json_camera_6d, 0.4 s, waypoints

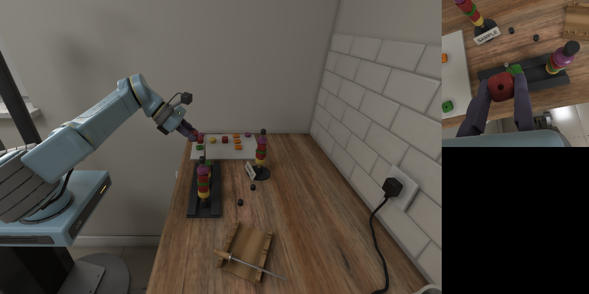R -85 -31 645, 74 60 30, -6 50 -86, 28. Camera 503, 1 -87 -50
{"arm": {"position": [-0.085, -0.031, 0.645], "rotation": [0.671, -0.621, -0.405, -0.059, 0.500, -0.864], "gripper": 0.028}}

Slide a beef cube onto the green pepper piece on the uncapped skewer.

{"arm": {"position": [-0.055, -0.025, 0.645], "rotation": [0.671, -0.620, -0.406, -0.059, 0.501, -0.864], "gripper": 0.024}}
